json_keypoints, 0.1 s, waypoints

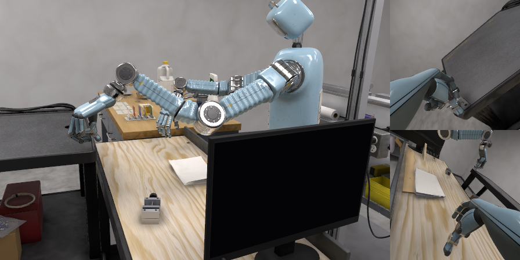R 575 -16 96, -7 -14 -99, 0 99 -14, 81, tips 16 40 127, 25 137 127, 6 138 127, -11 139 122, -28 141 106. L 565 598 225, -9 -10 -99, -70 -71 14, 11, tips 16 -55 128, 22 -83 118, 5 -83 117, -10 -63 72, -21 -60 65. Camera -169 1415 562, 39 -88 -27, -91 -41 3
{"right": {"points": [583.3, 0.5, 214.2, 575.1, -66.6, 102.8, 575.1, 33.8, 88.5], "thumb": [16.3, 39.7, 127.3], "index": [24.9, 137.4, 127.4], "middle": [6.0, 137.7, 127.3], "ring": [-11.2, 138.8, 122.3], "little": [-27.6, 141.2, 106.5]}, "left": {"points": [576.5, 610.4, 343.6, 554.5, 587.1, 226.8, 576.4, 609.3, 222.5], "thumb": [16.2, -54.8, 128.0], "index": [22.3, -82.5, 117.7], "middle": [5.4, -82.9, 117.4], "ring": [-9.8, -63.2, 72.1], "little": [-20.9, -60.4, 64.6]}}

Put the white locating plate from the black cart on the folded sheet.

{"right": {"points": [583.4, -0.2, 214.3, 575.0, -67.0, 102.6, 575.1, 34.2, 88.8], "thumb": [16.2, 40.0, 127.0], "index": [24.9, 137.3, 127.5], "middle": [5.9, 138.0, 127.3], "ring": [-11.3, 139.7, 122.4], "little": [-27.7, 142.1, 106.0]}, "left": {"points": [581.8, 615.0, 341.2, 554.7, 587.1, 226.7, 575.4, 607.5, 220.6], "thumb": [16.2, -56.9, 127.0], "index": [22.3, -82.6, 118.2], "middle": [5.4, -83.0, 117.3], "ring": [-9.9, -63.2, 72.1], "little": [-20.0, -60.6, 64.4]}}
